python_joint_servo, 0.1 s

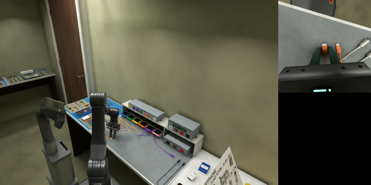R joints -45 34 92 7 68 -158, 374 262 15, -25 -9 -97, -35 94 0, 24. Torso joints 324. Base. Camera -330 -733 1013, 65 63 -43, 70 -72 1
arm.servo_j([-0.792, 0.596, 1.599, 0.121, 1.189, -2.766])
arm.gripper.move(0.024)
torso.move(0.324)
base.move(0.000, 0.000, 0.000)

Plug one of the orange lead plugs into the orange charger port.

arm.servo_j([-0.792, 0.596, 1.596, 0.120, 1.192, -2.765])
arm.gripper.move(0.000)
